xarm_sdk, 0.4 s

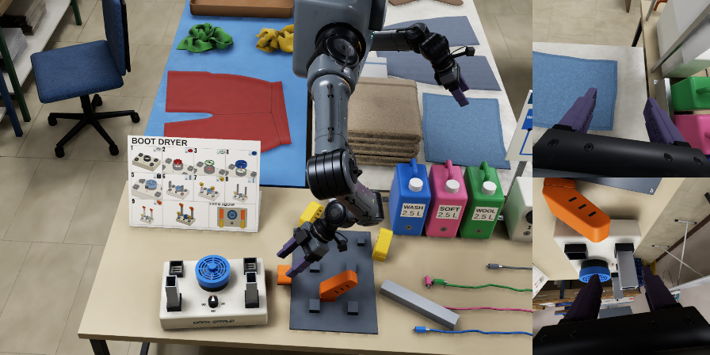R 16 -509 1036, -56 -41 -72, 60 -80 -1, 59. L 391 251 1156, 62 6 -79, 8 -100 0, 70. Base. Camera 286 -1536 2383, -22 69 -69, 95 31 0
right.set_servo_cartesian([15.7, -508.8, 1036.1, -179.3, 44.2, 37.2])
right.set_gripper_position(537)
left.set_servo_cartesian([391.2, 251.0, 1156.2, -179.7, -38.2, 4.6])
left.set_gripper_position(636)
base.move(0.0, 0.0, 0.0)

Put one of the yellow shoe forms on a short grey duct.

right.set_servo_cartesian([59.8, -468.6, 1024.0, -179.6, 30.0, 46.5])
right.set_gripper_position(632)
left.set_servo_cartesian([391.2, 250.8, 1156.1, -179.7, -38.2, 4.6])
base.move(-0.2, -0.1, 0.0)
